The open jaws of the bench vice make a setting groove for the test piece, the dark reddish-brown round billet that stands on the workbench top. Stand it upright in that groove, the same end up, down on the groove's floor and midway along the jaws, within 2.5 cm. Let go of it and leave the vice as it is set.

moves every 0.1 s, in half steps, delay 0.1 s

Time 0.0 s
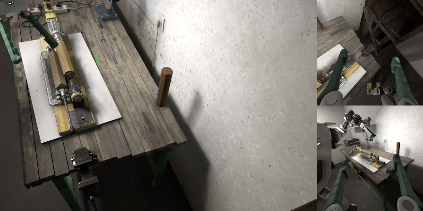C550 R384624258520507598598500480124e304651157 L424627393552573455455479413124e333602469

hold
L509504504500498500500
L523512512502494499500e496480498
L542520520503490498500e502478499
L556526528503486498500
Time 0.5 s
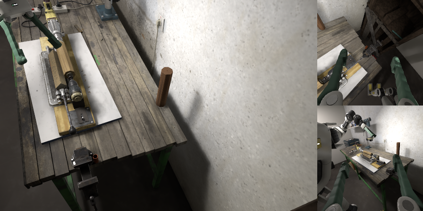C550 R384624258520507598598500480124e304651157 L427629395553573458457480412124e333601469

L571532534503482498500
L581538538505478497500
L583538542507478496500
L583538542507478496500
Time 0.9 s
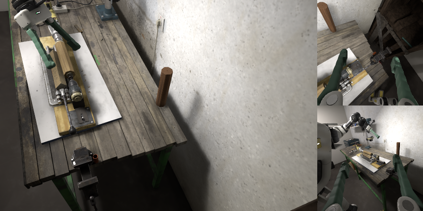C550 R384624258520507598598500480124e304651157 L441636401558574466468482407124e339599468

L583540542507478496500
L584538541506478494500
L585538542506476494500
L585538542507476496500
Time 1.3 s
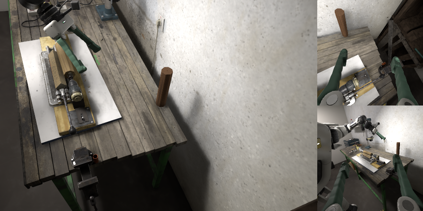C550 R384624258520507598598500480124e304651157 L459644410564574479482487402124e350599466

L583540542507478496500
L583538542507478496500
L583538542507476496500
L582542540507476496500
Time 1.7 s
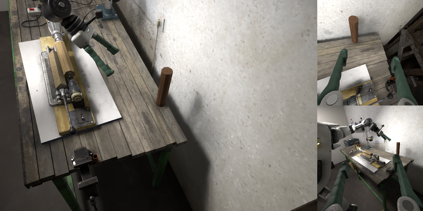C550 R384624258520507598598500480124e304651157 L480654421568573495501492400124e363602463

L583542539506478494500
L583544539506478494500
L581544538507478496500
L577546536507478496500
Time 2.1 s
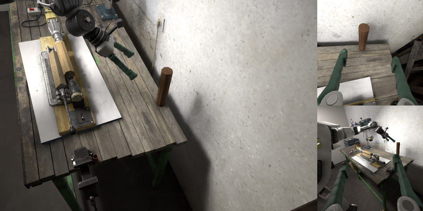C550 R384624258520507598598500480124e304651157 L498664429570571509517496402124e376608456

L568542529507480496500e554524461
L555538523504484495500e546516464
L542528517504488495500
L528522512502490496500
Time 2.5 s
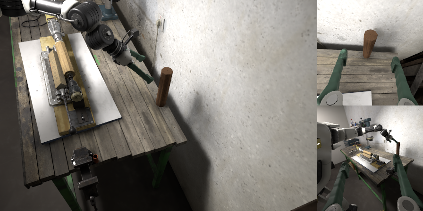C550 R384624258520507598598500480124e304651157 L512673436569570521530499405124e388614448

L516514507
L506504503502498499500
hold
hold
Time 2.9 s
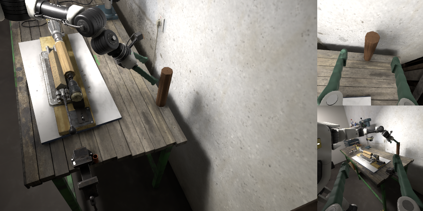C550 R384624258520507598598500480124e304651157 L515676437569569524533500406124e391616445

L502502499
L514512504
L527526507500500500492
L540538513
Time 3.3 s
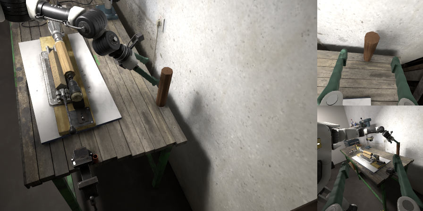C550 R384624258520507598598500480124e304651157 L517677437569568524533500406124e392616444

L549546515500500500480
L550548517
L547546516499500498487
L541540515
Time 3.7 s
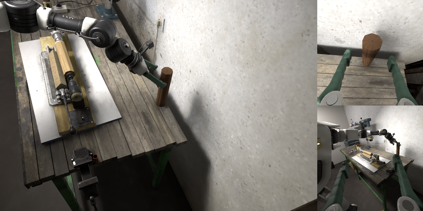C550 R384624258520507598598500480124e304651157 L527687441568569524533500406101e399621436

L532532511501500497496
L523522507
L513514506500500500500
L506506503
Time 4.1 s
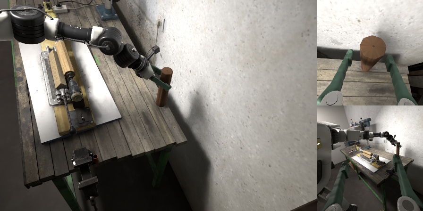C550 R384624258520507598598500480124e304651157 L534694443569568524533500406092e405625427

hold
hold
L500500500500500500460
L500500500500500500460
L500500500500500500460
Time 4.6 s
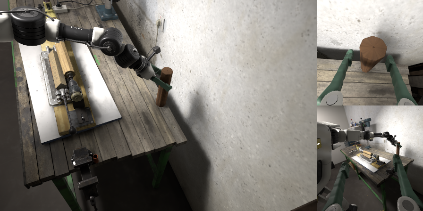C550 R384624258520507598598500480124e304651157 L534694443569568524533499406092e407625425

L500500500500500500460
L500500500500500500463
hold
hold
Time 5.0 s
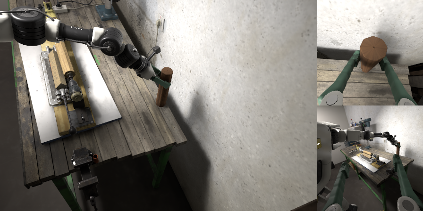C550 R384624258520507598598500480124e304651157 L534694443569568524533499406053e406625425

hold
L500498500
L500488500
L500474500
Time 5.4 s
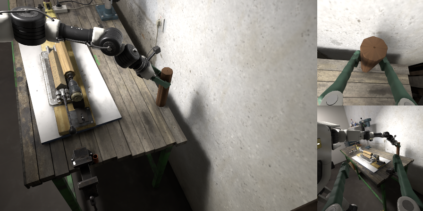C550 R384624258520507598598500480124e304651157 L534694443569569524533500406052e406625425

L500454500
L500438500
L499426498500502500500
L498418497500504500500
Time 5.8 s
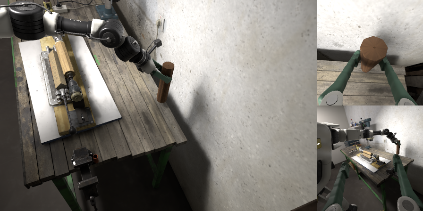C550 R384624258520507598598500480124e304651157 L534686443569569524533500406052e406621427

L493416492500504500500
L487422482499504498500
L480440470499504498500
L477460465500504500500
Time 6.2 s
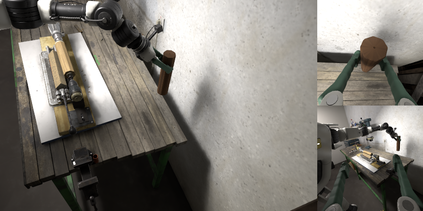C550 R384624258520507598598500480124e304651157 L533668441569569522530499405052e404614431

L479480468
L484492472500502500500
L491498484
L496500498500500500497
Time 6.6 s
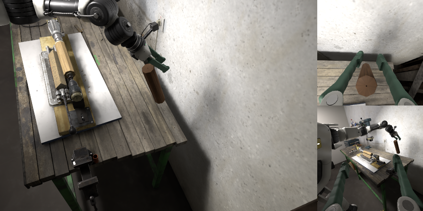C550 R384624258520507598598500480124e304651157 L528663434570568520528500404038e401613435

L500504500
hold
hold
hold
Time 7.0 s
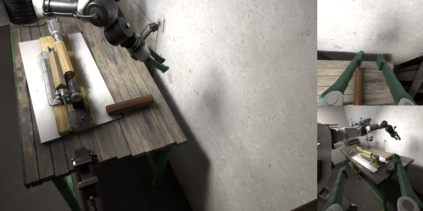C550 R384624258520507598598500480124e304651157 L528663434570568520528500404036e401613435

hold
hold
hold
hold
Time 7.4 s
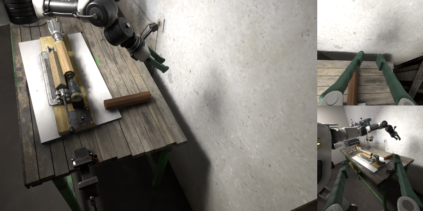C550 R384624258520507598598500480124e304651157 L528663434570568520528500404036e401613435

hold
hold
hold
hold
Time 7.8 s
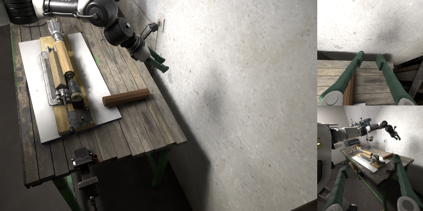C550 R384624258520507598598500480124e304651157 L528663434570568520528500404036e401613435

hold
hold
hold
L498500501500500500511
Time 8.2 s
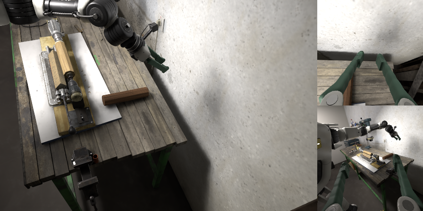C550 R384624258520507598598500480124e304651157 L528663434570568520528500404036e401613435

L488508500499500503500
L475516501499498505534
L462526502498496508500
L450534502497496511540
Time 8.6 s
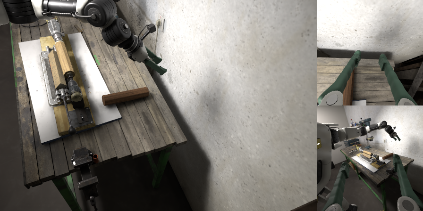C550 R384624258520507598598500480124e304651157 L524665434568570521529500404059e400613437

L437544503495496515537
L428550503494496517540
L423552504494496517530
L422554502492494518500
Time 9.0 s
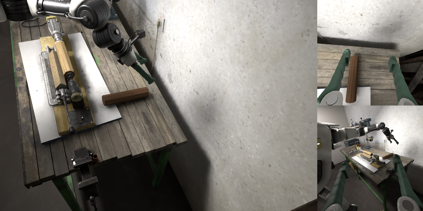C550 R384624258520507598598500480124e304651157 L512674434561577520532500405109e395614442

L422554502492494518500
L424552501493496520500
L423552504493496520500
L425552503492494518500
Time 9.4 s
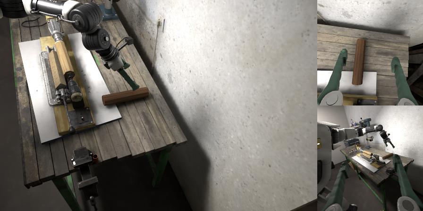C550 R384624258520507598598500480124e304651157 L492687435548586518536500407124e389615447

L429548502493494516500
L436544501495496515500
L443536501495498515500
L453530500495498512500
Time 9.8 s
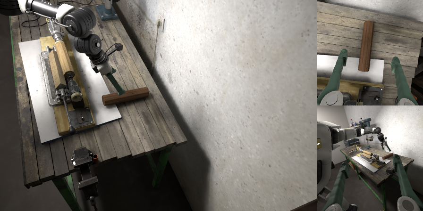C550 R384624258520507598598500480124e304651157 L477697435537592516540500408124e384615451

L465524500496498509500
L475518501497498506500
L487510501
hold
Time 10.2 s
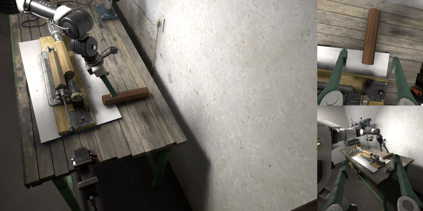C550 R384624258520507598598500480124e304651157 L470702436531594514541500409124e381614452

hold
L505518501
L512538505500498500492
L516554507
L518562508500498500479
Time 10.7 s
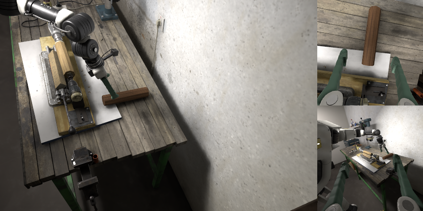C550 R384624258520507598598500480124e304651157 L471706436531594514542500409124e382616452

L516566504500498500500e518522483
L510566506500498500489e514520485
L506558503e510518489
L501548502499500498496
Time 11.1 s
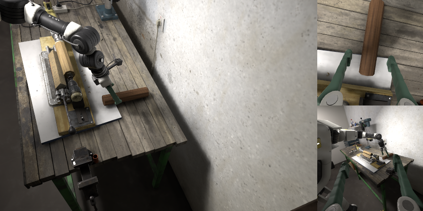C550 R384624258520507598598500480124e304651157 L475720437530594515543500410096e386621448

L502530499
L500518500
L497510499
hold
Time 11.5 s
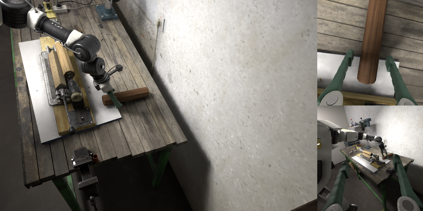C550 R384624258520507598598500480124e304651157 L475728437531594514543500410092e387624447

hold
L501500502502500499460
L501500502502500499460
L500500500500500500460
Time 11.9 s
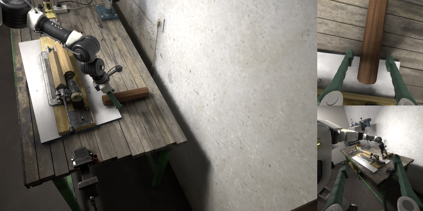C550 R384624258520507598598500480124e304651157 L475729438531594515543500410092e387624447

hold
L500500500500500500467
hold
hold
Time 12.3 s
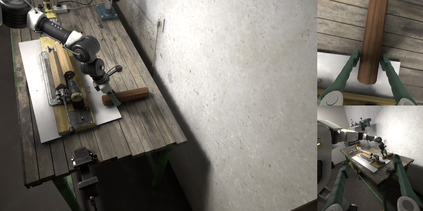C550 R384624258520507598598500480124e304651157 L475729438531594515543500410054e387624447

hold
L500498500500500500494
L503490501
L505480501502500496500
L509468504503500494500
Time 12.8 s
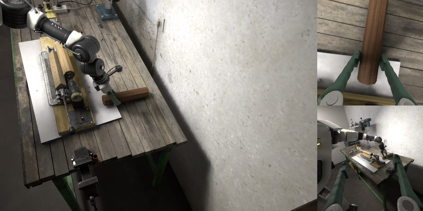C550 R384624258520507598598500480124e304651157 L475728438531594515543500410053e387624447

L512460505504500491500
L518450508505500488500
L523444512506500487500
L530440515507500484500
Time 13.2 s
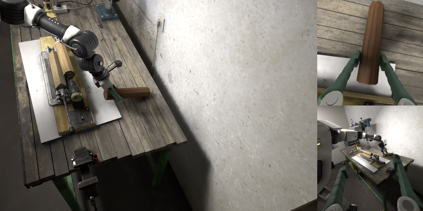C550 R384624258520507598598500480124e304651157 L478720439537591518543500410053e385621449

L534444515507500484500
L536448518508500486500
L541452518508500486500
L544456520507500484500
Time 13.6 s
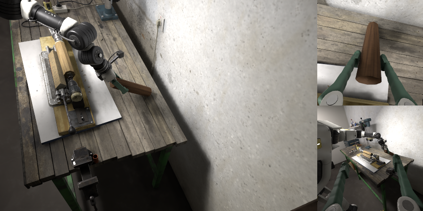C550 R384624258520507598598500480124e304651157 L485708442546586522543500410053e383618451

L545460522505500485500
L549464524505500485500
L551468523507500484500
L554472524510500485500
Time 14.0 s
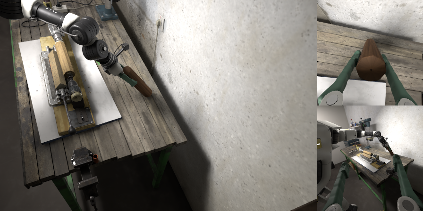C550 R384624258520507598598500480124e304651157 L496699447555579526543500410053e384618450

L555474526508500486500
L557478526507500484500
L556482528507500484500
L552486525507500484500
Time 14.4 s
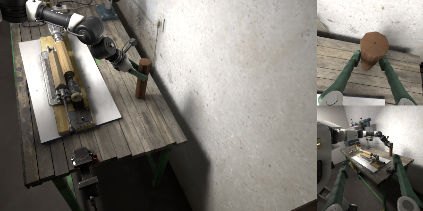C550 R384624258520507598598500480124e304651157 L506695452562573530543500410053e388620447

L545488522506500487500
L538492517506500490500
L531494514504500491500
L518492508
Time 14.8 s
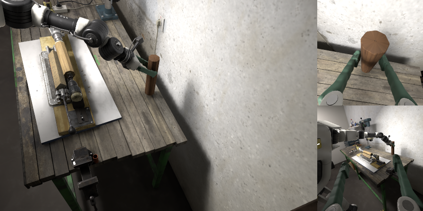C550 R384624258520507598598500480124e304651157 L518692458569564533543500410053e391622443

L506488503501500497500e503492498
L501488502
hold
hold
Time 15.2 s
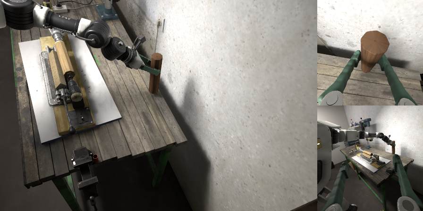C550 R384624258520507598598500480124e304651157 L521690460571562534543500410053e393622442

L499498498502500499490
hold
hold
hold
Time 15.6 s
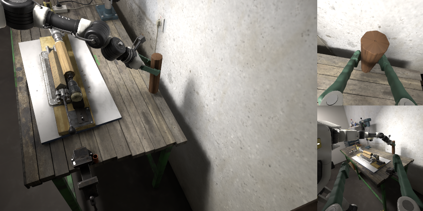C550 R384624258520507598598500480124e304651157 L521691459571562534543500410053e392622442

L500496500
L500488500
L500474500
L499458498
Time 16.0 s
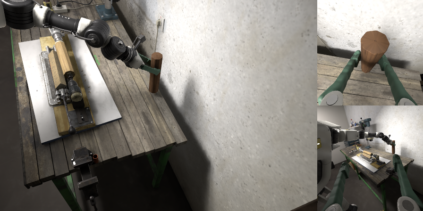C550 R384624258520507598598500480124e304651157 L521690459571562534543500410052e392622443

L499446498
L499432498
L500422500
L500426500
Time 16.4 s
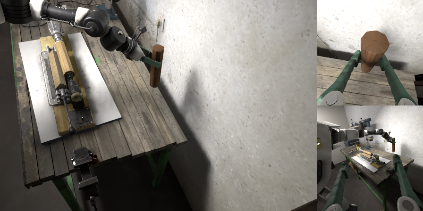C550 R384624258520507598598500480124e304651157 L521676459571562534543500410052e391618444

L500436500
L500452500
L502466499
L502482499
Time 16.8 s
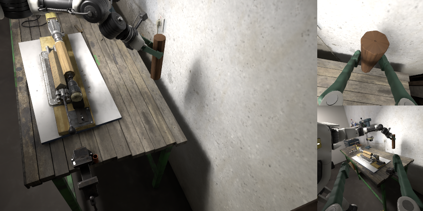C550 R384624258520507598598500480124e304651157 L521665460571562534543500410052e391614445

hold
hold
L497498499
hold
L498498497
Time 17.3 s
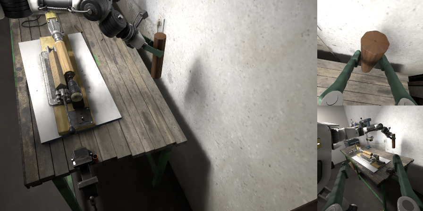C550 R384624258520507598598500480124e304651157 L521663460571562534543500410052e391613445

L492498482500504500500
L482498466500506500500
L473498451500508500500
L467496436500512500500
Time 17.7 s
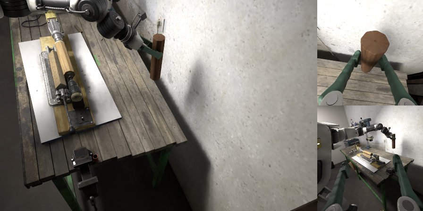C550 R385624258520507598598500480124e304651157 L519663456572562532541500409052e390613446

L460496421500514500500
L455498413498516501500
L454498411498518501500
L453498409499518503500
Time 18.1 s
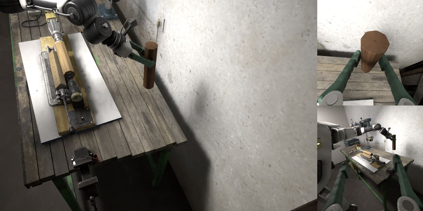C550 R384624258520507598598500480124e304651157 L512663442574562526533500406052e384612451

L453498409501516502500
L455498408500516500500
L455498408498518501500
L455500408499518503500e503490498
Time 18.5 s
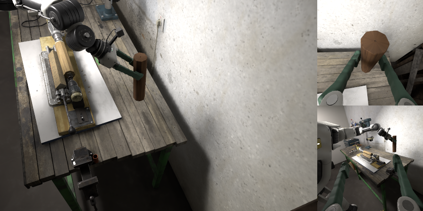C550 R384624258520507598598500480124e304651157 L501663419577562516519501402052e381612453

L453500409501516502500e509492495
L454496406500516500500e510500494
L452498407498518501500
L455498408499518503500
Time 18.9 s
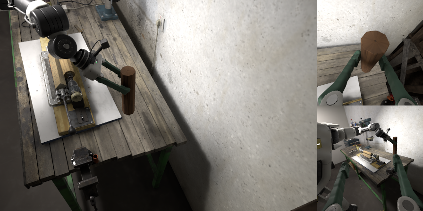C550 R384624258520507598598500480124e304651157 L490663399577563506507501400052e382611452

L455498408501516502500
L455498408500516500500
L454498406498518501500
L453498409498518501500
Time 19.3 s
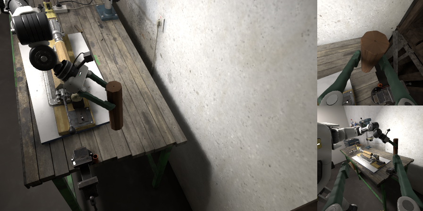C550 R384624258520507598598500480124e304651157 L480663379577564496494501400052e387612448

L454498411500516500500
L453498409501516502500
L452500407499516503500e546494456
L454502411498516501500e542476452
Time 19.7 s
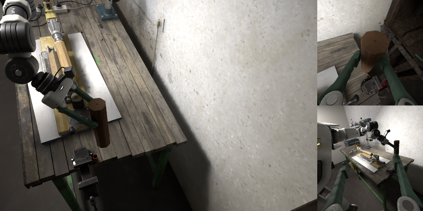C550 R384624258520507598598500480124e304651157 L470663359575564486481500402052e396615440

L459504419500512500500e546470448
L464510431e550470436
L471518447e544476444
L480526463e530482457
